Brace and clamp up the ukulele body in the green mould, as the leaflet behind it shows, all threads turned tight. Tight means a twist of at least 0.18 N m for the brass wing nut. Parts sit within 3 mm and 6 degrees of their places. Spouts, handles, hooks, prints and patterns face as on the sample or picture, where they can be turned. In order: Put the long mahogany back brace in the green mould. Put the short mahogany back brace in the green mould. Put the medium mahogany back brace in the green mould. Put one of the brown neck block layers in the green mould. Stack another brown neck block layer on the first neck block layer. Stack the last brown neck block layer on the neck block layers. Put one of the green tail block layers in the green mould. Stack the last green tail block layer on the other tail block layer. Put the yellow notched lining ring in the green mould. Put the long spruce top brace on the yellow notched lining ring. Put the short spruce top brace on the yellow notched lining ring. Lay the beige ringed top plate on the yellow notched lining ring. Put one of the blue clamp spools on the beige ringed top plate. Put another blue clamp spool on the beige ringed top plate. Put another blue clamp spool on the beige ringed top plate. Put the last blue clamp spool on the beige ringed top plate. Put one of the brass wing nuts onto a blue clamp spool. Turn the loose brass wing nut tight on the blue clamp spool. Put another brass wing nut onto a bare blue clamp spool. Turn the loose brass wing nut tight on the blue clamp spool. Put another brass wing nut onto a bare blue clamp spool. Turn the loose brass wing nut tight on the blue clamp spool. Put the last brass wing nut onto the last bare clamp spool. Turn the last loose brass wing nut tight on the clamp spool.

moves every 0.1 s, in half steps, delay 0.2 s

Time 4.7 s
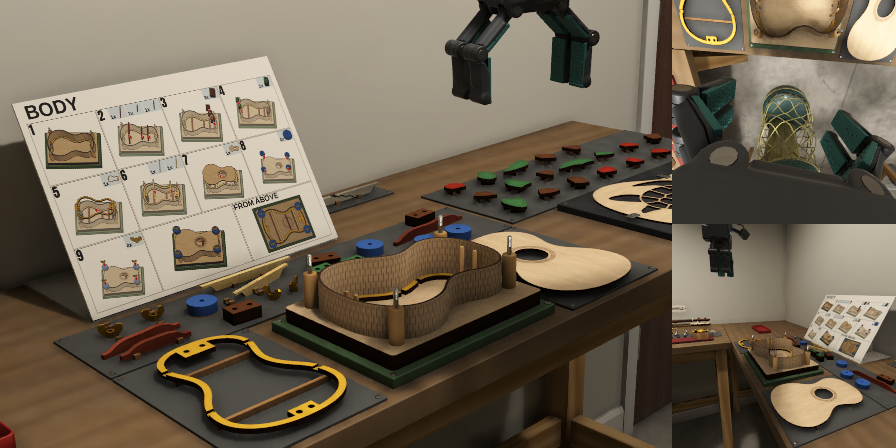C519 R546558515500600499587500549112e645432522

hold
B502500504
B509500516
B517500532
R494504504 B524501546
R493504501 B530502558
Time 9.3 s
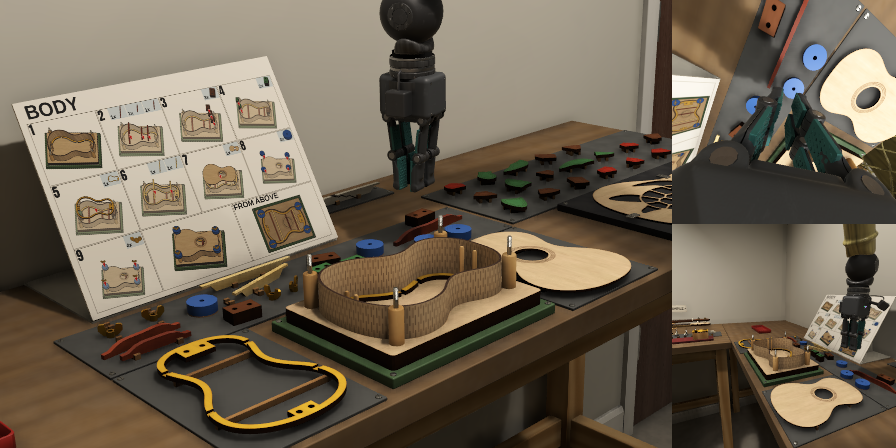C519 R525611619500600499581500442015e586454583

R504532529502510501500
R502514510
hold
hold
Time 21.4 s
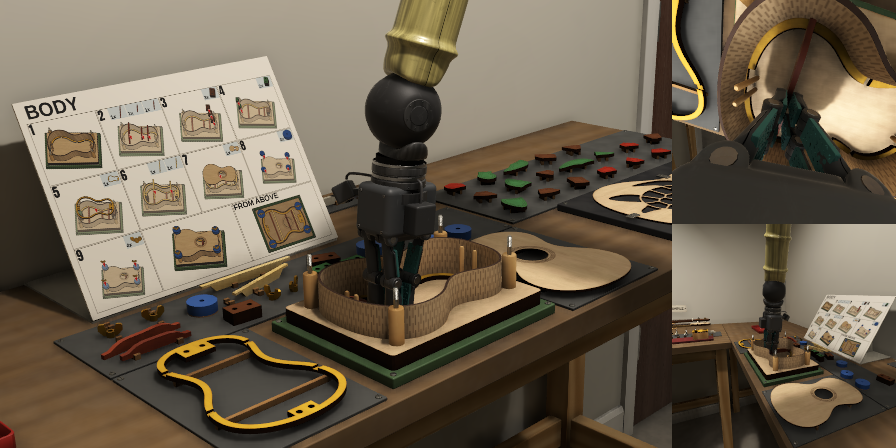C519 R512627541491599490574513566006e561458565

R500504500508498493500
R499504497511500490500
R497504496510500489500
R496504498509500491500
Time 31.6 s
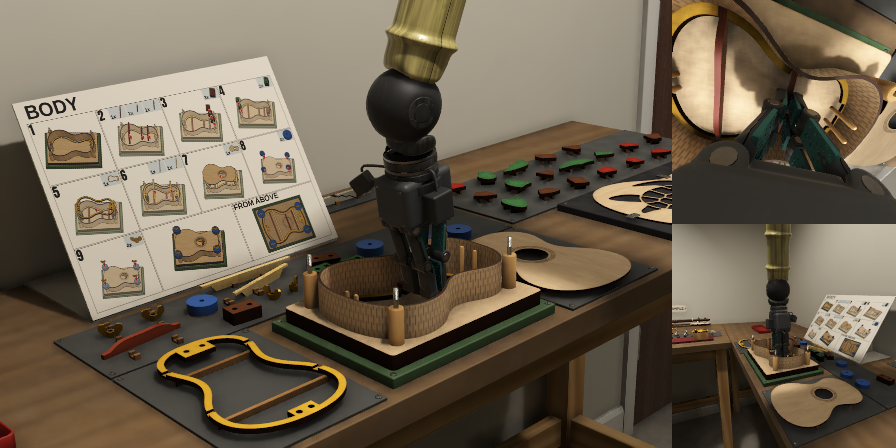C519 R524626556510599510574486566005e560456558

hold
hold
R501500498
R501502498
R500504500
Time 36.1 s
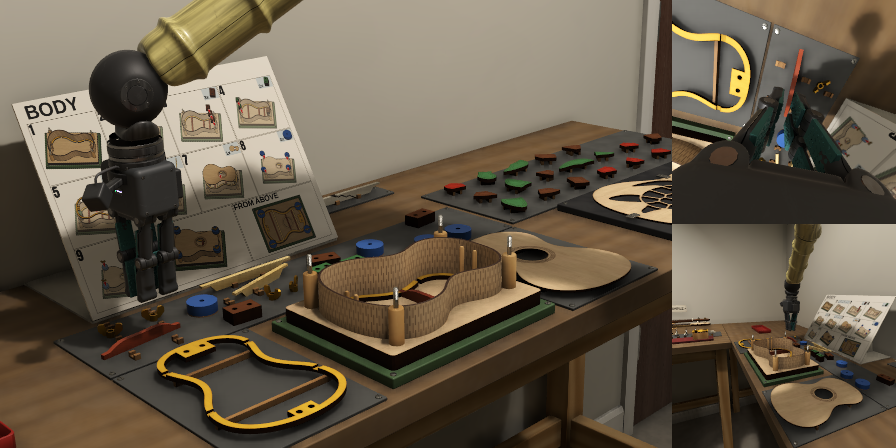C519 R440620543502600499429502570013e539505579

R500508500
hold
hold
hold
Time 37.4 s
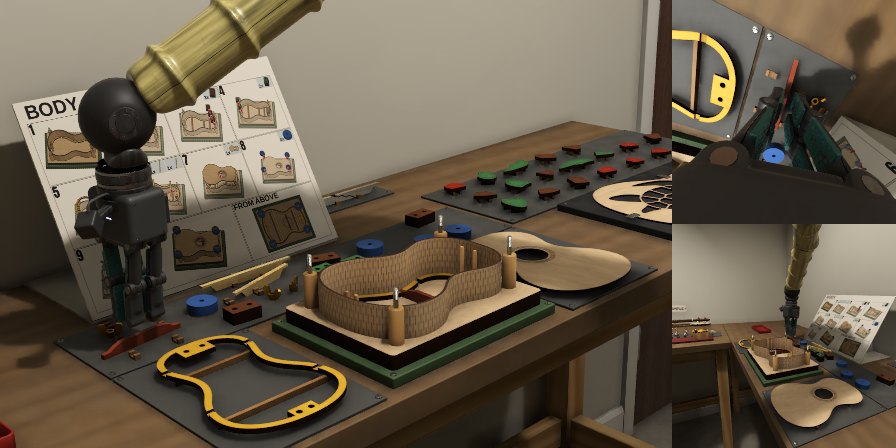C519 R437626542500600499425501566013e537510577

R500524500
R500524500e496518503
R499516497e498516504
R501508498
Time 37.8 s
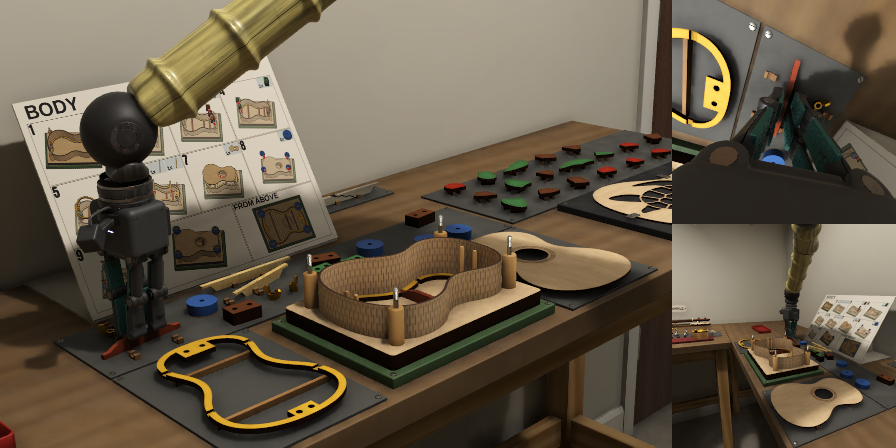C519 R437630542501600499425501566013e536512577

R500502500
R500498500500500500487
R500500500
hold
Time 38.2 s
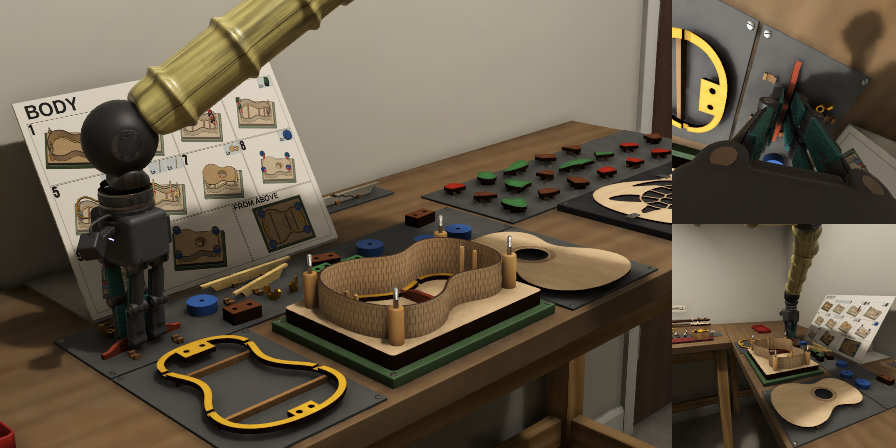C519 R437632542500600499425501566013e535514577

hold
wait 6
R500488500
R502470501
R512440503502504501500
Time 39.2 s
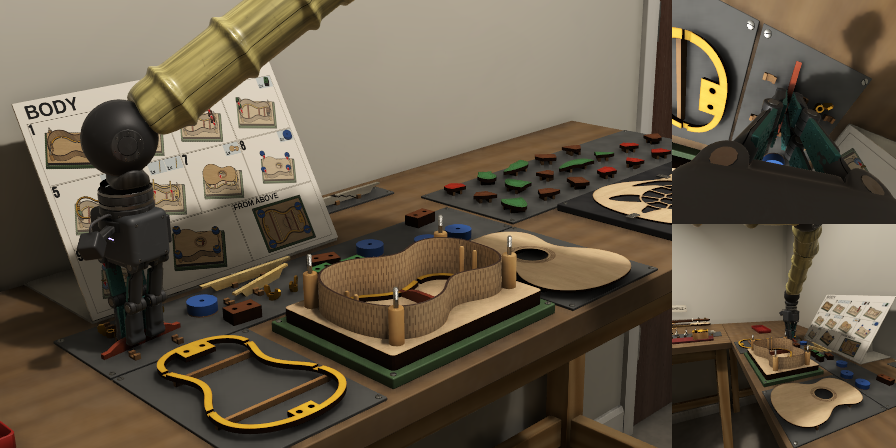C519 R437632542501600499425501566006e535514577

R524422505502512501500
R550416511502526501500e547420522
R576426516502538501500e561412529
R595442523502548501500e569406526
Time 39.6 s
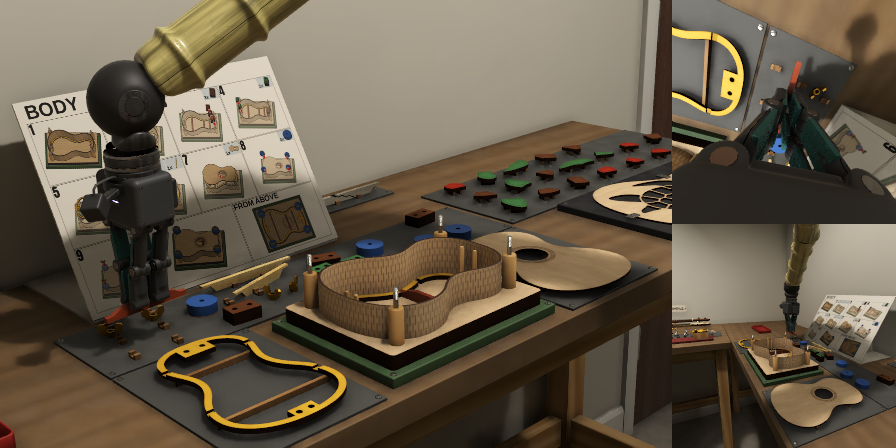C519 R441619543499600500429499571006e539504578

R604460523502552501500e569412517
R609474523504556502500e568414510
R611484524504556500500e563422503
R611492526505556498500e557426496
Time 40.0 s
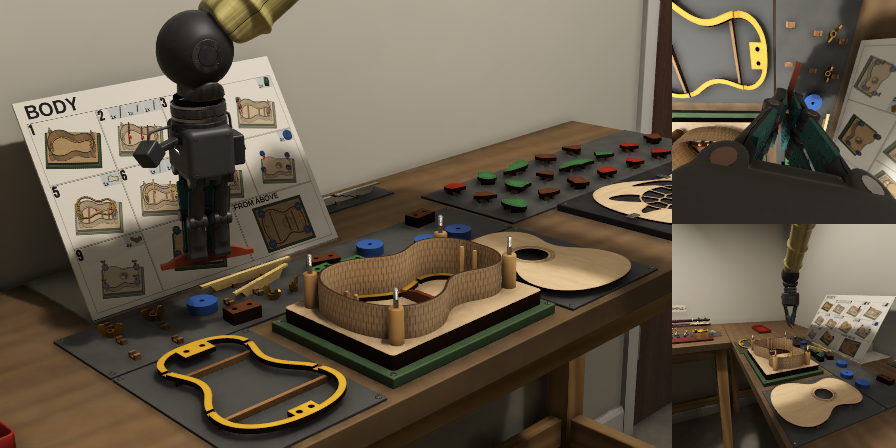C519 R461607548498600503459496591006e554485583

R613498527505558498500
R612502525504558497500
R612502525504558497500
R614504526505556498500e546444478
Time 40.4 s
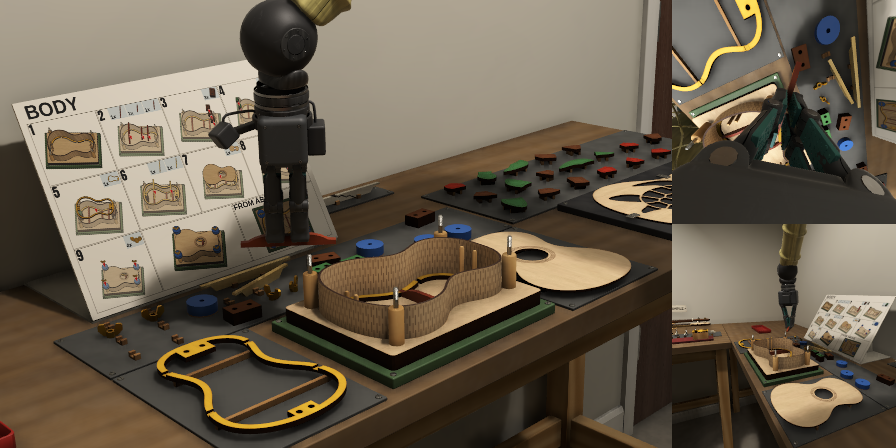C519 R485606553499600507500493600006e567468582

R614506526505556498500
R614510526504558495500
R610512526503558495500
R602516524504552495500e522468477
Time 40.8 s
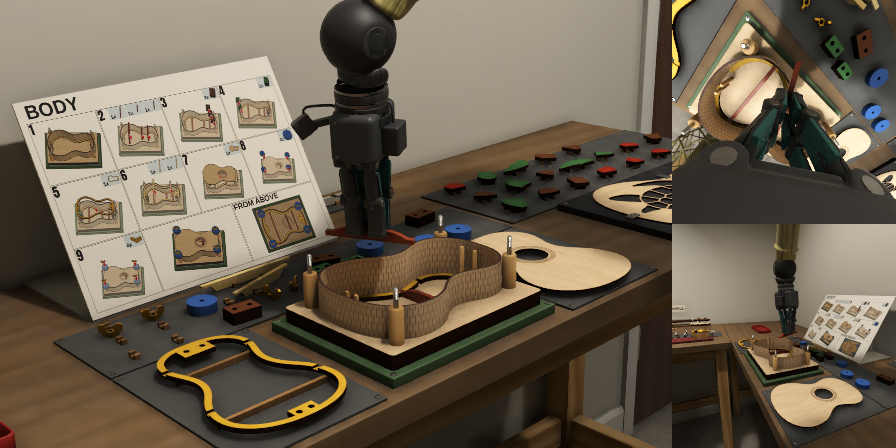C519 R510607559503599509541490591006e577455577

R588518520504544495500e512478479
R560522513502530496500e497490483
R530522507501516498500e489500490
R510514502
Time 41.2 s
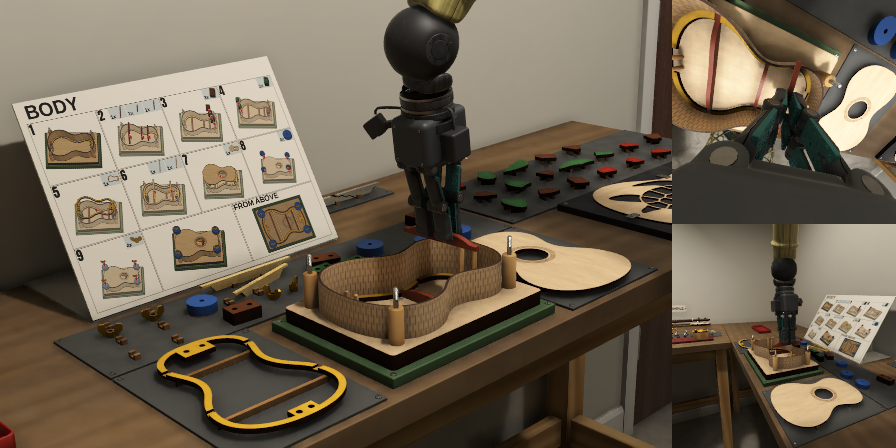C519 R531610564509599509571487570006e582448572

hold
R500498500500500500500
hold
R500500500
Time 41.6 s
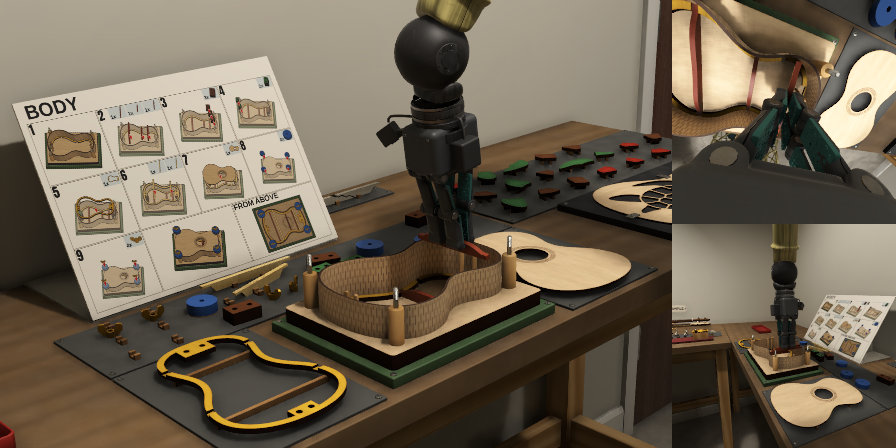C519 R533612564510599509573486567006e580448571

hold
hold
hold
hold
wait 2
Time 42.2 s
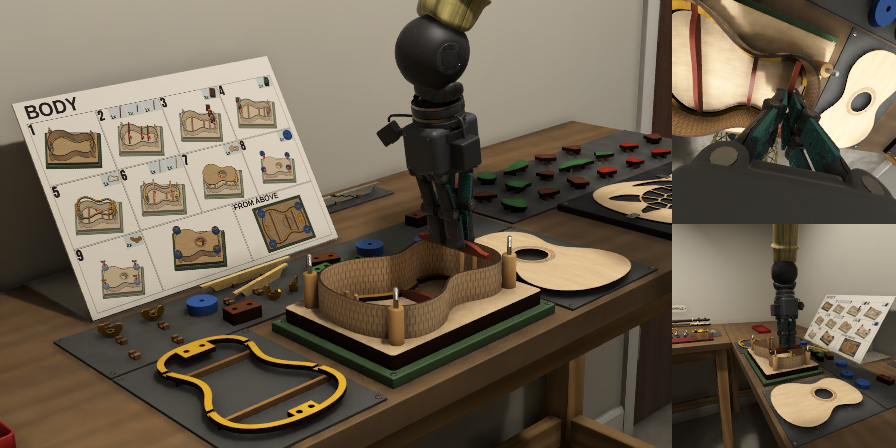C519 R533612564510599509573486567006e581448571

R501506498
R501512498
R498520499499500502500
R498526499496502503500
R497532496
R495534496
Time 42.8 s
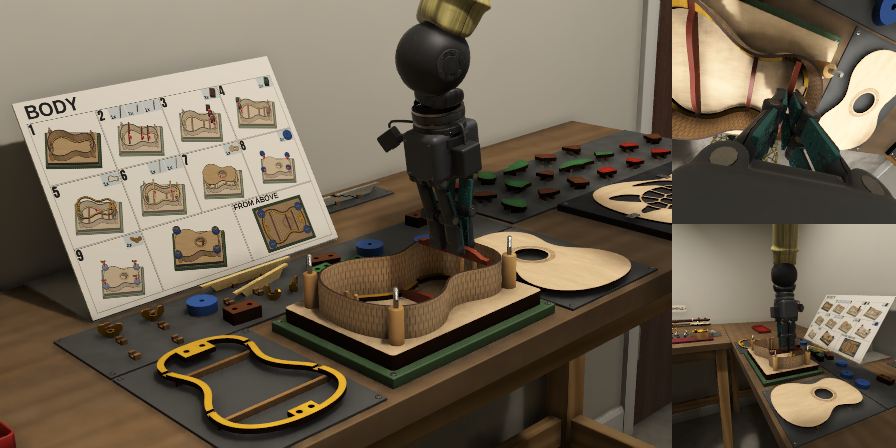C519 R533615564510599509573487567006e578449571

R493532492
R493530492e467518491
R497524496e474516494
R500516500e484510497
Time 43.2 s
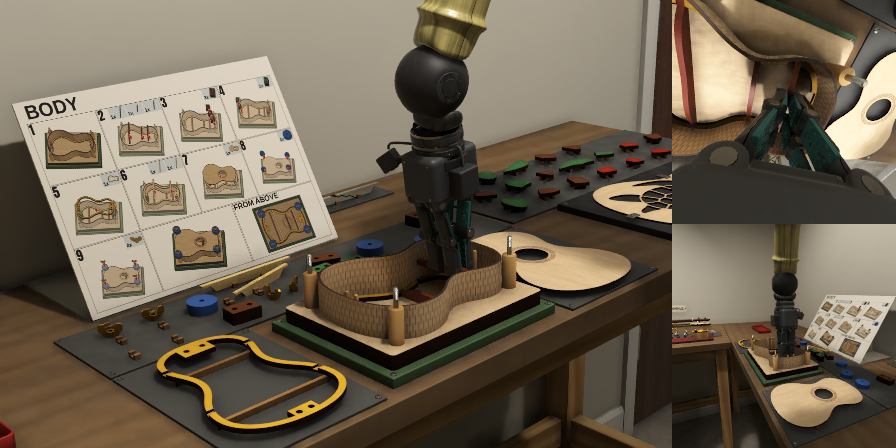C519 R532622563509599507574488566006e572453570

R500508500e492504498
Re498502499
hold
hold
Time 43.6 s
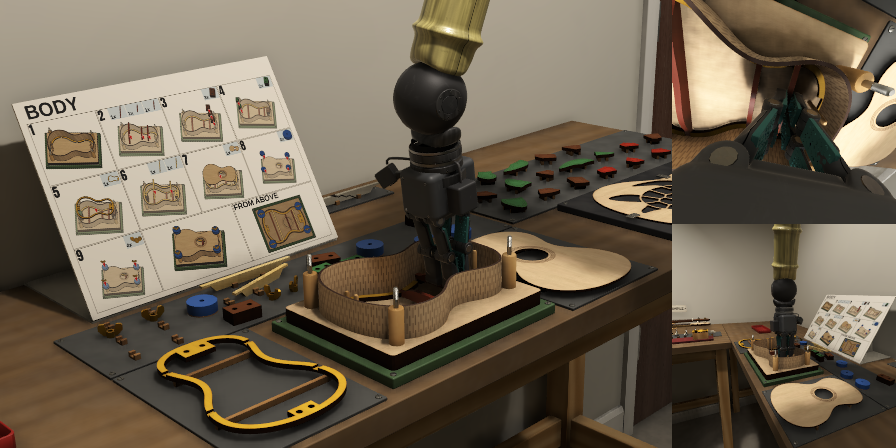C519 R532626563509599507574488566006e568456569

hold
R500502500
hold
R500504500
hold
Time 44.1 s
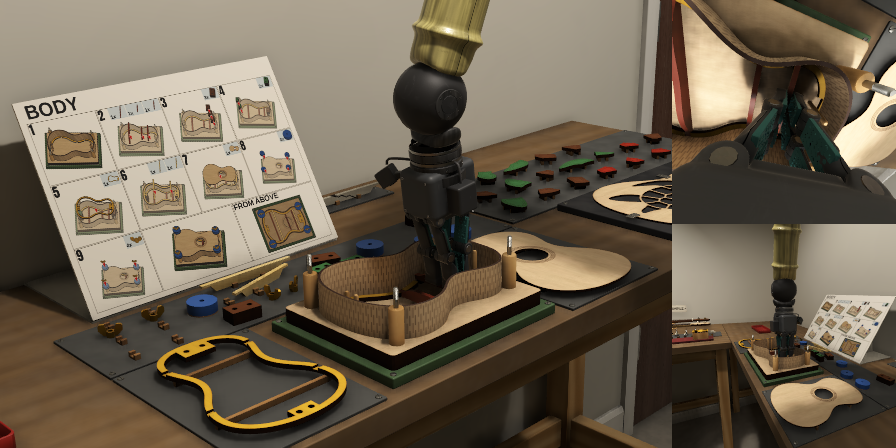C519 R531626563509599508574488566006e568456569

R499502497
R499502497
R499502497
R498504499
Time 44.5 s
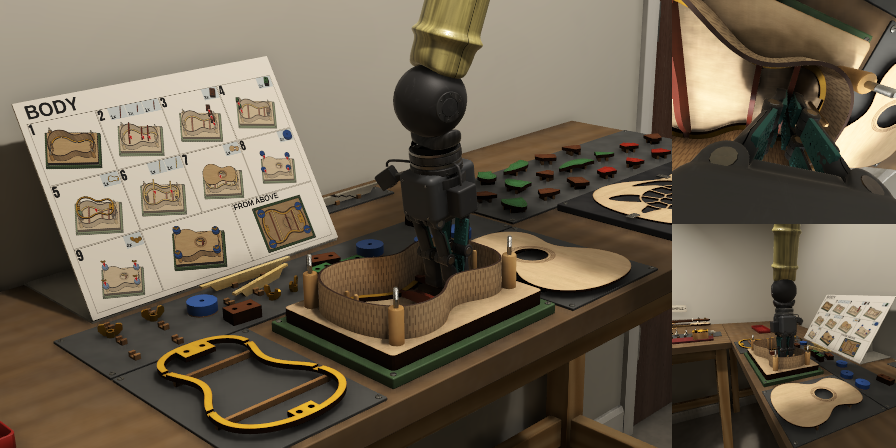C519 R531627563509599508574488566006e567456569

R498504499496500503500
R500502500494500508500
R502502501492500512500
R502504501490500511500
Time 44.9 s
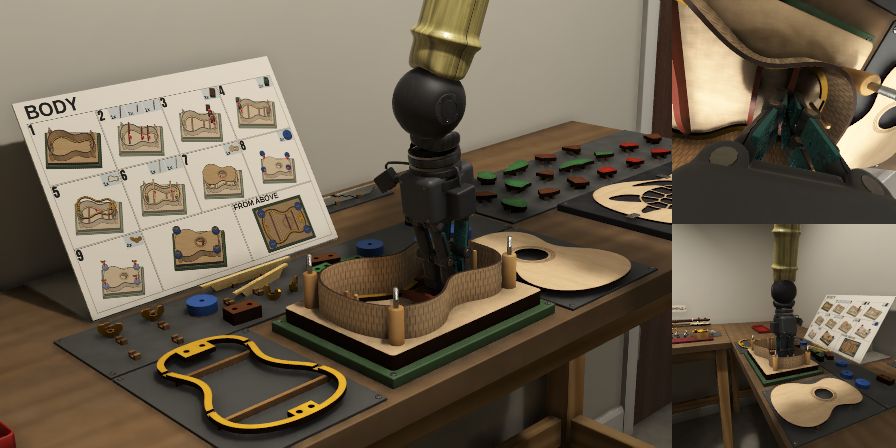C519 R531627563509599507574489566006e567457569

R502504501491500509500
R502504501492500507500
R502502501496500505500
hold
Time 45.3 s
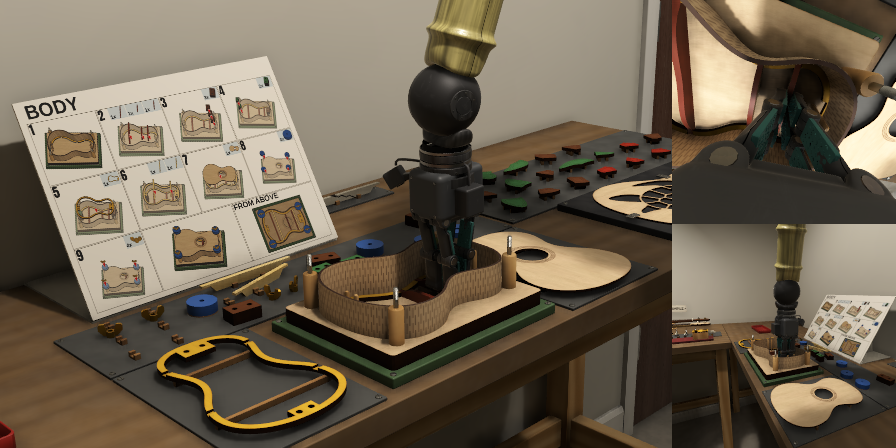C519 R532628563501600500574499567006e571457575

hold
R500500500 B500500500
hold
hold
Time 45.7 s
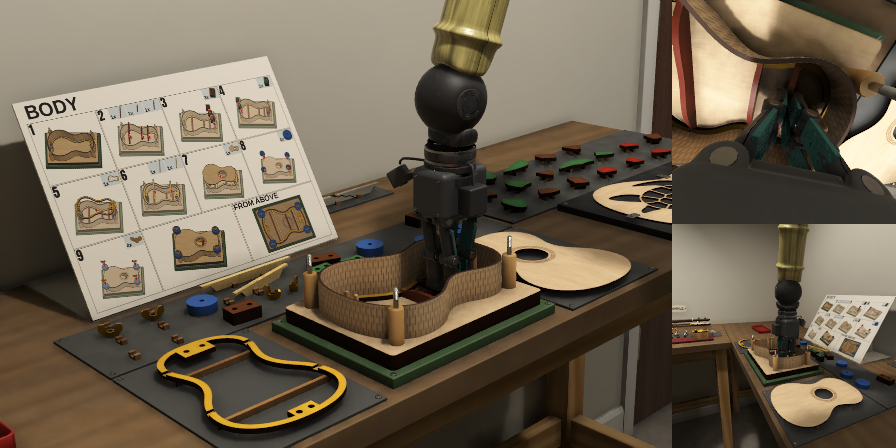C519 R532628564499600498574502567006e573457577

hold
R498500499500500500510
R498500499500500500507
hold
hold
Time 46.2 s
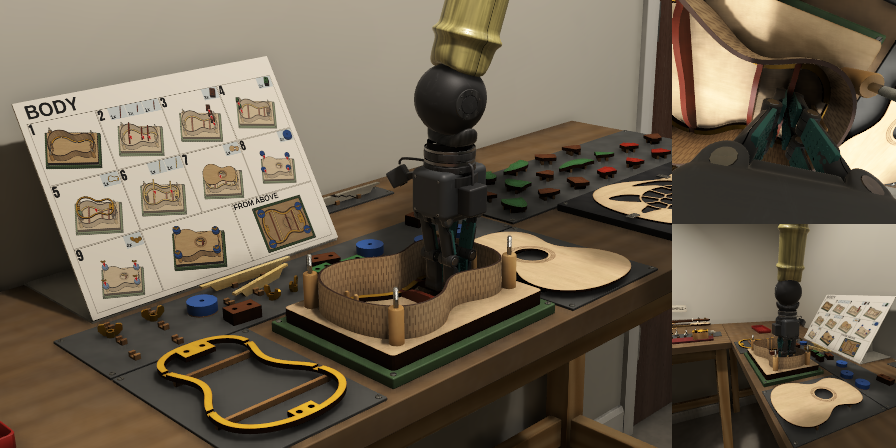C519 R532628564498600499574502567013e573457576

hold
R501488498
R500474500
R496444503
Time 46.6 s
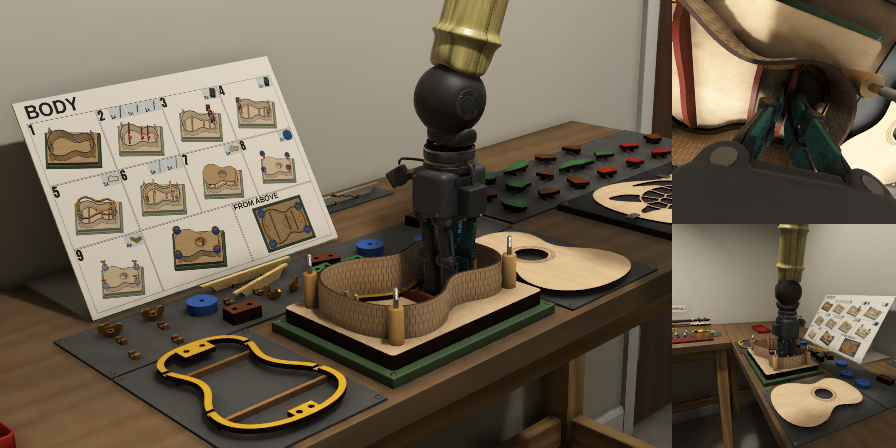C519 R532628564499600498574502567013e573457577

R491416509502502501538e587464526
R474408527504506502500e589468527
R453418548504512502500
R429450566504516502500
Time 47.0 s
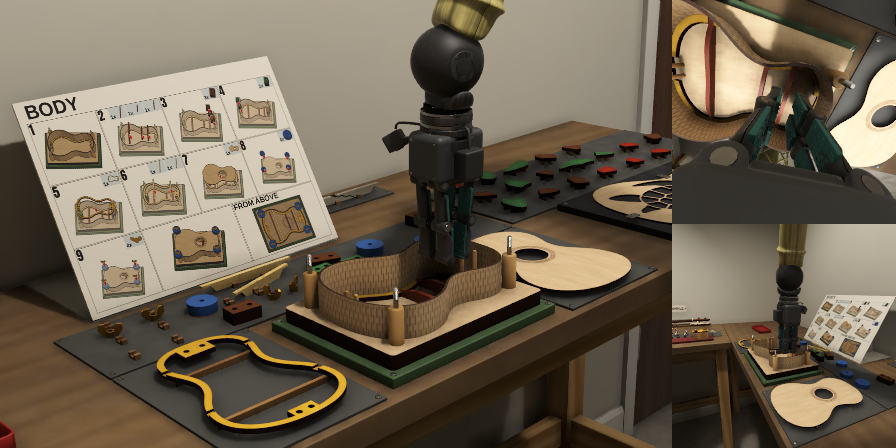C519 R530614565498600500575502566027e585451580

R414486579505518503500e482522516
R413518580507518503500e452536513
R415532581509520504500e440544509
R416540579509520504500
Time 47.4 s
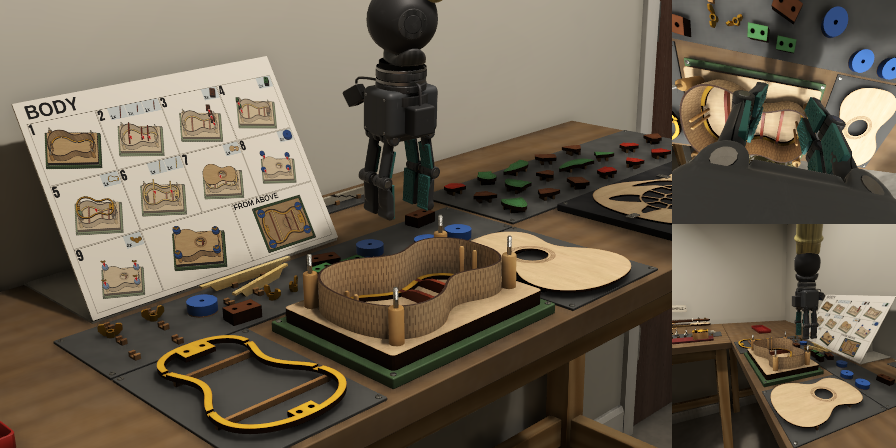C519 R515606580497600503582501557051e591451584

R417546578507518503500
R423550574507516503500
R433554566507514503500e437558503
R453548544507510503500e450546503
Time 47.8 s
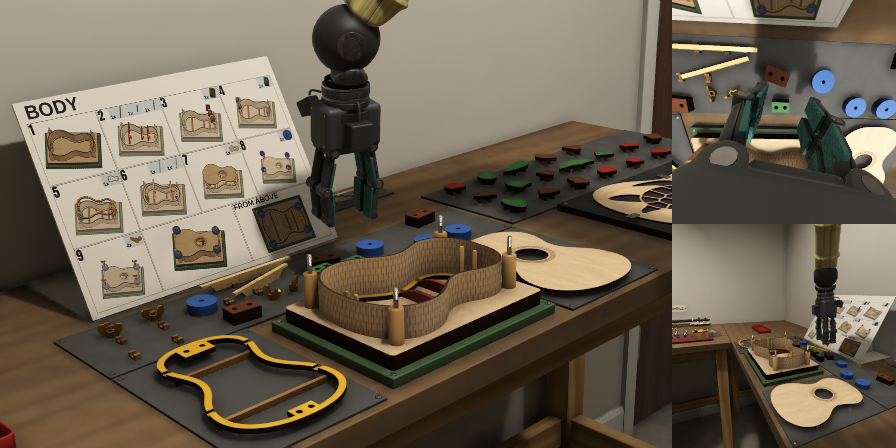C519 R497615597496600509589500545051e578462587

R475538524505506503500e467532500
R489520508e480514495
R498508499
hold
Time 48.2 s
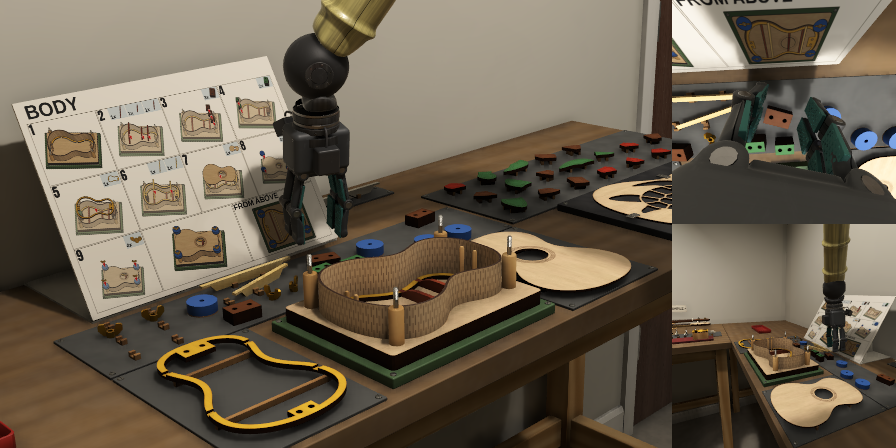C519 R489624605495599512592499539051e568473588

hold
hold
R500500500
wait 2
R500504500
R500510500
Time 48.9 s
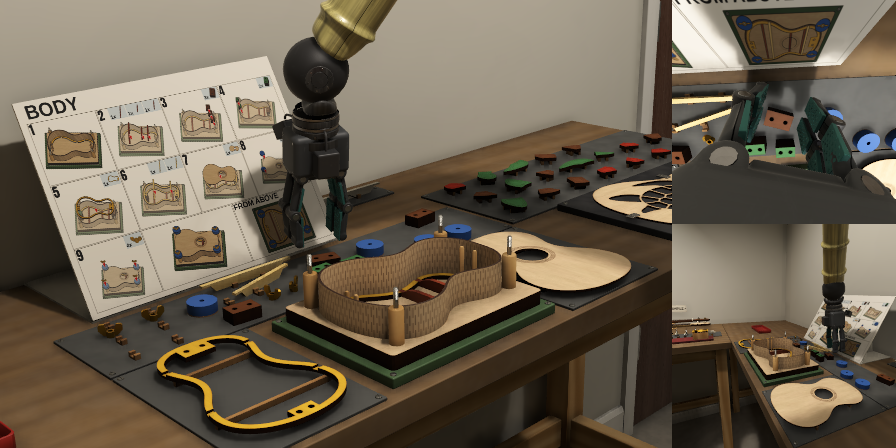C519 R489624605495599513592500539051e567473588

R500518500
R500524500
R500522500
R501514498
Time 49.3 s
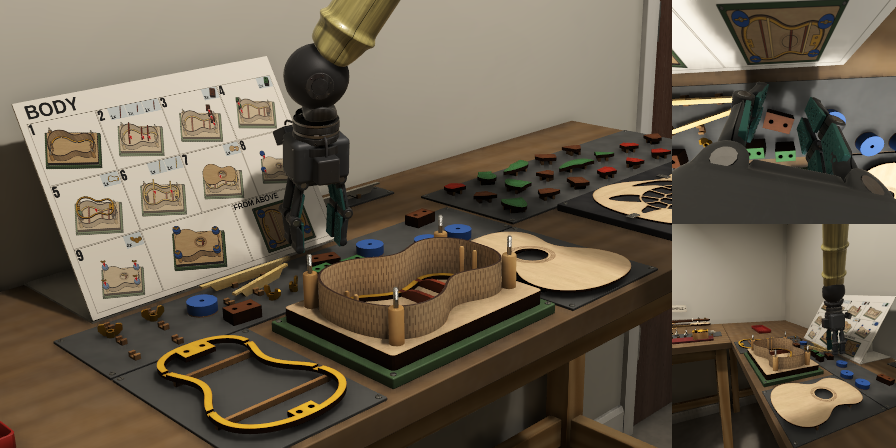C519 R489627605495599513592500539051e566474588

R501506498
hold
hold
R500498500500500500460
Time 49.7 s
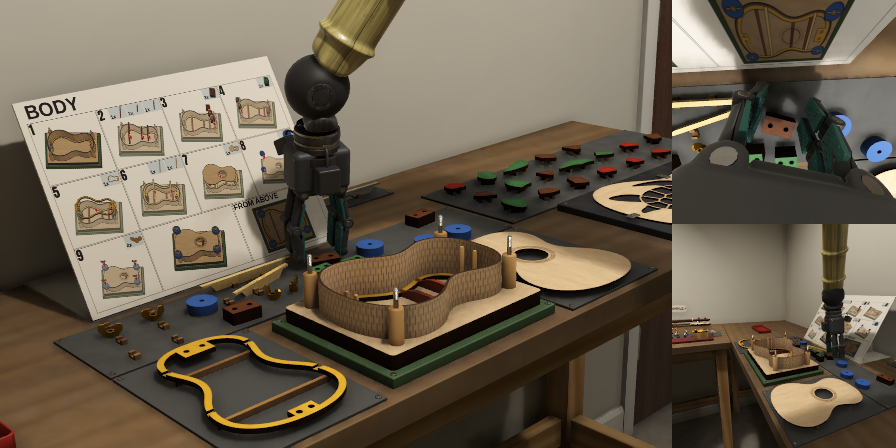C519 R489630605495599513592500539051e564476587

R500498500500500500460
R500498500500500500460
R500500500500500500490
R500500500500500500490
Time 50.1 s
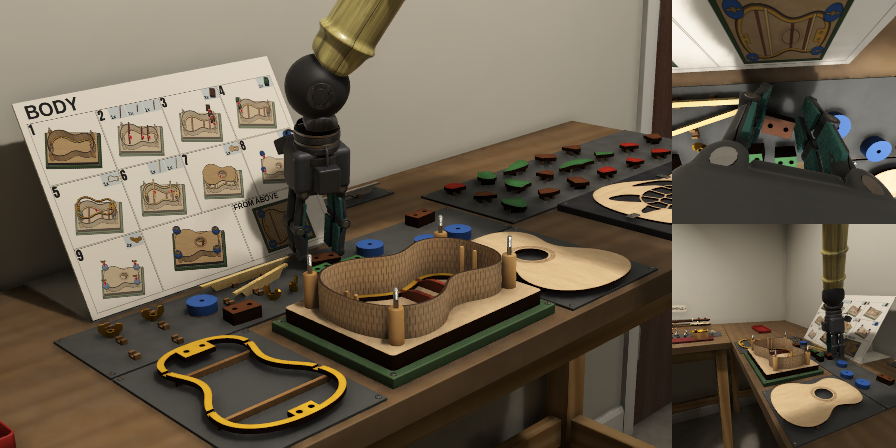C519 R489630605495599513592500539041e564476587

R500500500500500500490
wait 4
R499484497
R503466495500498500500
R513442486500484500500e545462508
R530428474498466499500
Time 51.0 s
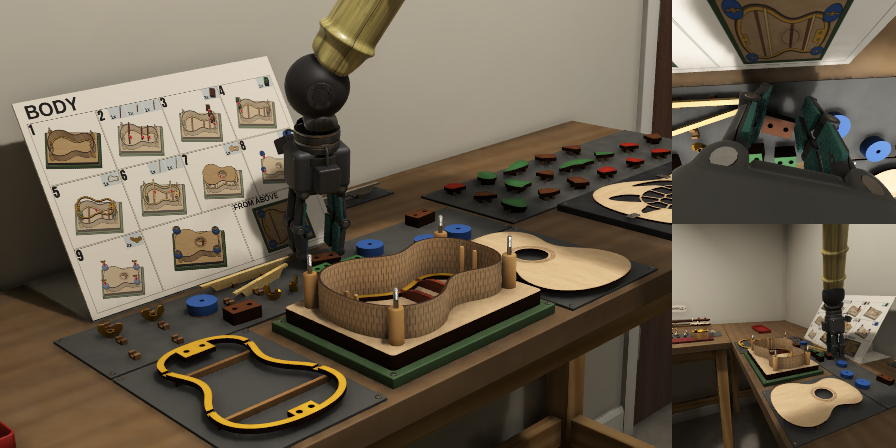C519 R489629605495599513592500539041e565476587

R542428462498450499500
R550442455500440500500
R552460452500436500500e582474532
R553468450498432499500
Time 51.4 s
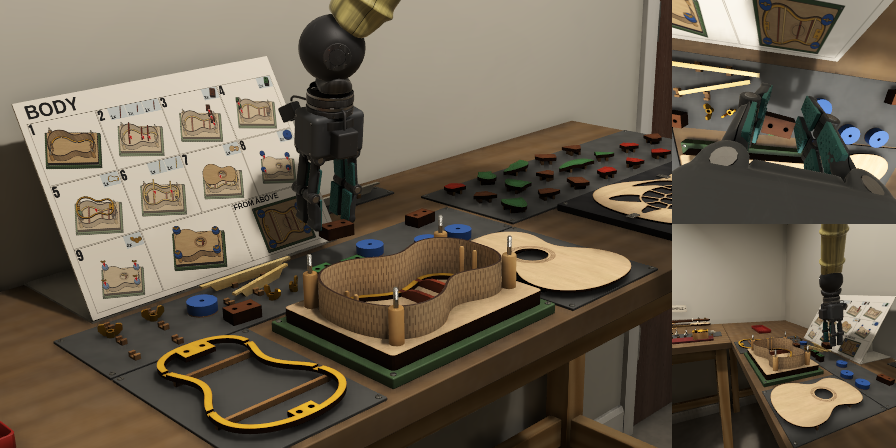C519 R494615600492599511581500559041e577466589

R555474453498432499500
R558478452498432499500
R555480449500434500500e574506540
R554482448501434498500e571514541
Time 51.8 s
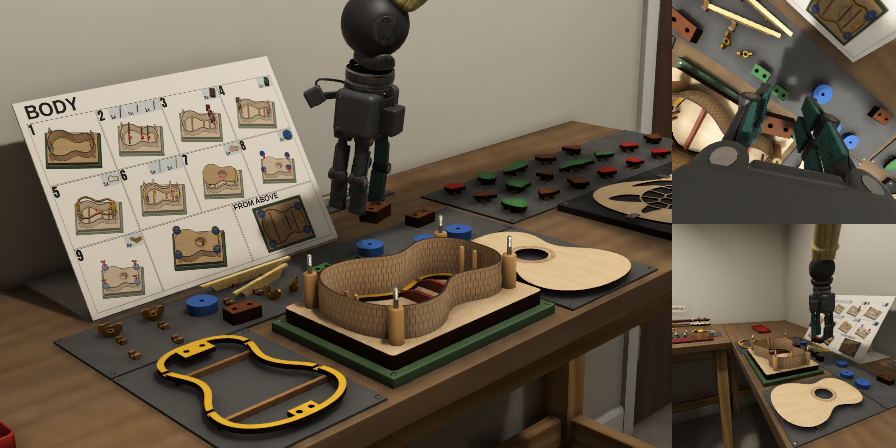C519 R506607590487599506543500590041e594461596

R554486452499434497500
R555490453498432499500
R556496451498434499500
R554502451500434500500e546526533
